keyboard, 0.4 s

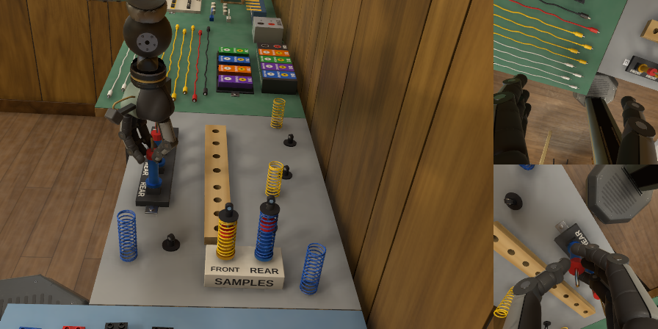R -139 520 804, -2 100 6, -88 -5 48, 13, tips 0 -16 145, 23 3 144, 0 15 146, -23 8 147. L -217 371 1265, 0 100 0, 27 0 -96, 126, tips 0 76 145, 23 -74 147, 0 -74 147, -23 -74 147. Base. Camera 1451, 5 55 83, 100 -8 0

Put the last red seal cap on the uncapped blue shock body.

R> a5 w6 e47 x13
